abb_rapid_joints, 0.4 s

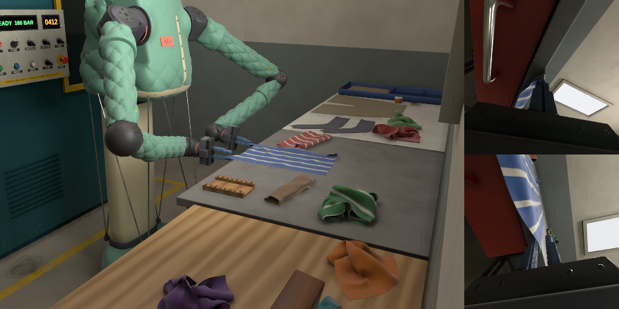R joints 46 39 -117 125 -59 -96 16, 479 -70 809, 99 14 -4, 4 1 100, 17. L joints 49 45 -123 127 -63 -93 -145, 466 123 808, 98 -19 -4, 8 23 97, 2. Torso joints 756. Base. Camera 1350 -1549 1393, -47 82 -32, 86 51 2
T_ROB_R: MoveAbsJ [45.9,39.2,-117.1,125.4,-59.0,-96.5,16.1], vmax, fine, tool0;
T_ROB_R: g_MoveTo 16.7;
T_ROB_L: MoveAbsJ [49.5,45.2,-123.2,127.4,-62.5,-93.5,-144.7], vmax, fine, tool0;
T_ROB_L: g_MoveTo 1.9;
Set_torso [755.9];
Set_base [0.0,0.0,0.0];

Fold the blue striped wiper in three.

T_ROB_R: MoveAbsJ [46.2,38.9,-117.7,124.9,-59.1,-96.8,16.8], vmax, fine, tool0;
T_ROB_R: g_MoveTo 8.7;
T_ROB_L: MoveAbsJ [49.4,45.1,-123.2,127.3,-62.6,-93.5,-144.6], vmax, fine, tool0;
T_ROB_L: g_MoveTo 1.1;
Set_torso [756.7];
